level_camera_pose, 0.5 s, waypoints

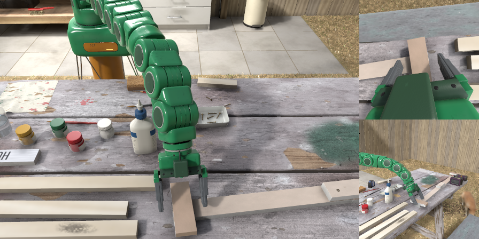R 3 593 355, 7 82 -57, -99 1 -12, 94. Camera 638, 0 67 74, 100 1 0
R501648339507582443401501488094

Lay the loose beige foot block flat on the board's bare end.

R500631346507582443401500488094
